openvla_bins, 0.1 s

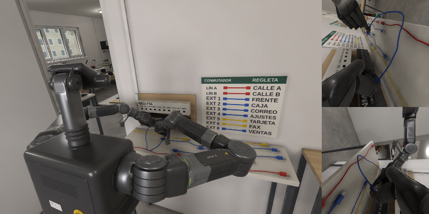R 26 159 955, 33 47 82, -91 -6 40, 2, tips 15 35 124, 16 61 126, 7 45 64, -10 42 57, -22 41 52. L -80 127 1134, 33 52 79, -91 -6 42, 1, tips 16 -36 124, 16 -60 126, 6 -45 64, -10 -42 57, -21 -41 52. Base. Camera 1456, -10 -93 -36

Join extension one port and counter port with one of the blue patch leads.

128 128 128 128 128 128 0 128 128 128 128 128 128 128 129 129 128 128 129 128 128 128 129 128 130 130 129 128 1 128 128 128 128 128 128 128 128 128 128 128 128 128 128 128 128 128 128
